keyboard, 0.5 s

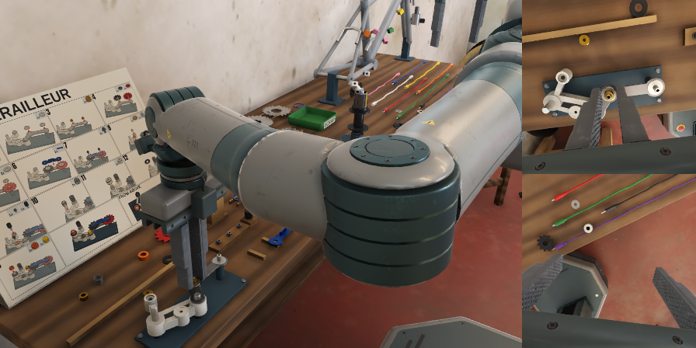R 555 314 1434, 0 100 0, 93 0 37, 128. L -106 488 601, 0 100 0, 56 0 83, 21. Base. Camera 1323, 0 46 89, 100 0 0

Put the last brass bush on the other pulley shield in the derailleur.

L> a5 r20 x3
